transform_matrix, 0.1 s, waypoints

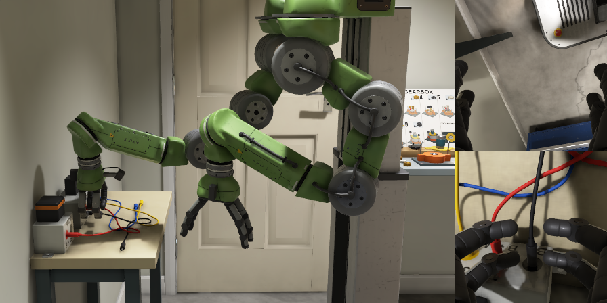R 587 -146 40, 0 -24 -97, 3 97 -24, 23, tips 18 -20 131, 18 19 131, -18 20 131, -18 -20 131. L 257 113 76, 4 -9 -100, -93 35 -7, 126, tips 18 74 147, 18 -74 147, -18 -74 147, -18 74 147. Base. Camera 281 1348 550, -4 -97 -22, -100 4 1
right matrix: -1.000 0.029 0.000 0.587 0.029 0.970 -0.239 -0.146 -0.007 -0.239 -0.971 0.040; gripper: 0.023; thumb: 0.018 -0.020 0.131; index: 0.018 0.019 0.131; middle: -0.018 0.020 0.131; ring: -0.018 -0.020 0.131
left matrix: -0.355 -0.934 0.037 0.257 -0.932 0.351 -0.089 0.113 0.070 -0.066 -0.995 0.076; gripper: 0.126; thumb: 0.018 0.074 0.147; index: 0.018 -0.074 0.147; middle: -0.018 -0.074 0.147; ring: -0.018 0.074 0.147
base: 0.000 0.000 0.000

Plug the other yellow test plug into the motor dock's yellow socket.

right matrix: -0.993 0.091 0.077 0.579 0.074 0.978 -0.197 -0.146 -0.093 -0.190 -0.977 0.054; gripper: 0.022; thumb: 0.018 -0.020 0.130; middle: -0.018 0.019 0.131; ring: -0.018 -0.019 0.131
left matrix: -0.355 -0.934 0.039 0.257 -0.932 0.351 -0.089 0.113 0.069 -0.068 -0.995 0.076
